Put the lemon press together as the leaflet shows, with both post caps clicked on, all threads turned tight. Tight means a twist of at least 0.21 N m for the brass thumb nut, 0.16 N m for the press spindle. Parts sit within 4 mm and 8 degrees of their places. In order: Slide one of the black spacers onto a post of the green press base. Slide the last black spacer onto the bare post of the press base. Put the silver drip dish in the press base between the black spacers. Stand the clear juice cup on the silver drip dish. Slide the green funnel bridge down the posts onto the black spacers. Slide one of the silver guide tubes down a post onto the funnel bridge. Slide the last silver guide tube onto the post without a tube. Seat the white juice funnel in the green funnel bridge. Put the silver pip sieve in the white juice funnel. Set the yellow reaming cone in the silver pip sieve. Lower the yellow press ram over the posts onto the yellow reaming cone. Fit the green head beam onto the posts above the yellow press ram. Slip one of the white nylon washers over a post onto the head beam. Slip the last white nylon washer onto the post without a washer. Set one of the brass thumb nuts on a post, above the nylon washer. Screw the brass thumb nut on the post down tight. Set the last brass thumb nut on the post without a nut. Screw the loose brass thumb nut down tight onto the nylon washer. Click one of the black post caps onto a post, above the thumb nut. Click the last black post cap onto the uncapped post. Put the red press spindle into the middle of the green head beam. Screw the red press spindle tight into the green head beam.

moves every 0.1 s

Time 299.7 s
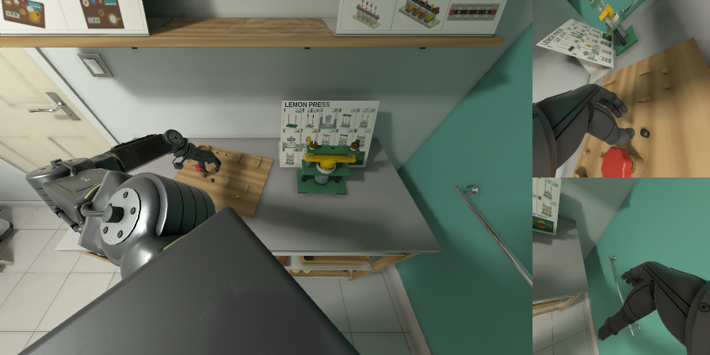C552 R625563266500600500575500567081t513490603i518589604m503590605r489590602l476588586e606521174 L440646373501600500405501468027t513481605i520441606m505441605r491467556l482467550e401573303 E548552

L492517497500501501500
L497507498500501501500
hold
hold
hold
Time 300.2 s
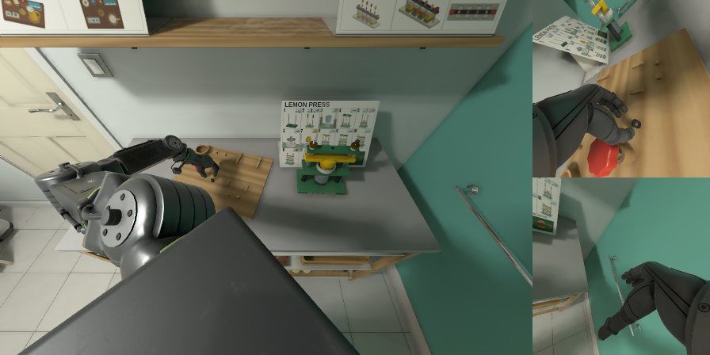C552 R625563266500600500575500567081t513490603i518589604m503590605r489590602l476588586e606521174 L437651373500600500405500470027t513481605i520441606m505441605r491467556l482467550e401575303 E548552

L501503498
L501508497
L501512497
L500513497
L500513498
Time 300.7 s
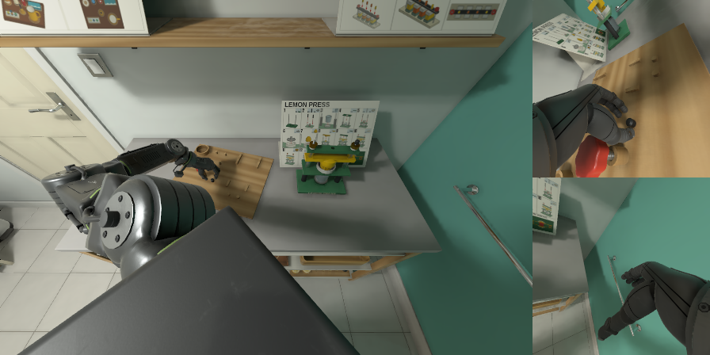C552 R625563266500600500575500567081t513490603i518589604m503590605r489590602l476588586e606521174 L438655372500600500405500469027t513481605i520441606m505441605r491467556l482467550e402577303 E548552

L500511499t500496500i500503500m501502501
L500508499t500494500i500506500m501504501e504509500
L500505499m500505500e503510498
Lt500495500i500506500m500506500
L500501499t500495500i500506500m500506500
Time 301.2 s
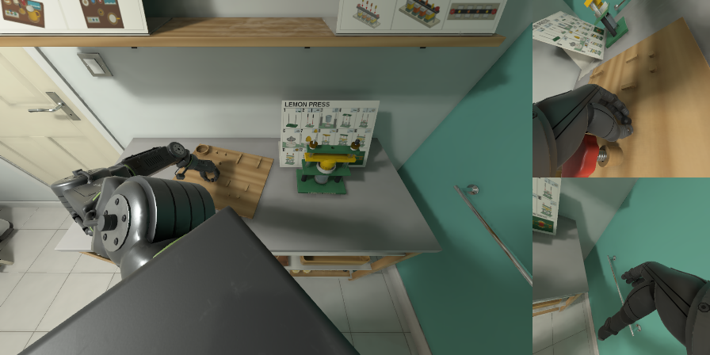C552 R625563266500600500575500567081t513490603i518589604m503590605r489590602l476588586e606521174 L438658372500600500405500470014t513474605i520448606m505447606r491467556l482467550e404580303 E548552

Lt500495500i500506500m500505500
Lt500495500i500506500m500506500
Lt500498499i500502499m500502499
Lt500493497i499503498m500503498r500500499
Lt501488496i499504498m499505497r500500497l500500498
